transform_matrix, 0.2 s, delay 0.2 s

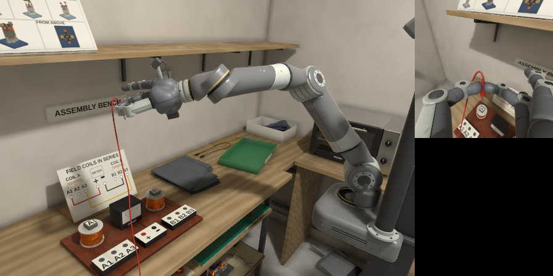R 584 646 516, 79 54 -29, 58 -81 6, 2, tips 0 -16 158, 30 94 176, 0 10 161, -30 95 176. Base. Camera -103 1121 743, 58 -73 -36, -77 -64 5
matrix: 0.203 0.578 0.791 0.584 0.217 -0.814 0.539 0.646 0.955 0.062 -0.290 0.516; gripper: 0.002; thumb: 0.000 -0.016 0.158; index: 0.030 0.094 0.176; middle: 0.000 0.010 0.161; ring: -0.030 0.095 0.176
base: 0.000 0.000 0.000

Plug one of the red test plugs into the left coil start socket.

matrix: 0.281 0.539 0.794 0.577 0.243 -0.840 0.485 0.576 0.928 0.056 -0.367 0.603; gripper: 0.000; thumb: 0.000 0.000 0.148; index: 0.030 0.095 0.176; middle: 0.000 -0.015 0.144
